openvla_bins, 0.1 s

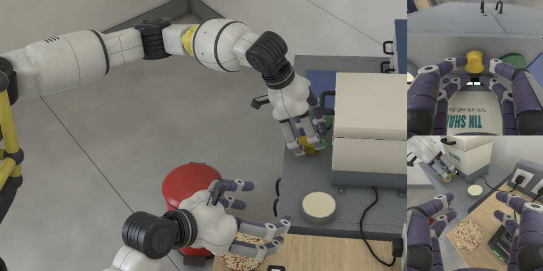R 138 188 1507, 75 -5 66, 58 52 -62, 113, tips 29 -70 235, 29 69 235, -29 70 234, -29 -70 234. L 321 8 1834, 46 68 57, 16 -70 70, 38, tips 30 30 234, 29 -33 234, -29 -26 233, -29 26 233. Camera 1353, -10 -71 -69

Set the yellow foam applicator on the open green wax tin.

128 128 128 128 128 128 144 128 128 128 128 128 128 128 128 128 128 128 128 126 125 126 128 128 128 13 128 129 129 128 126 129 128 126 129 128 131 129
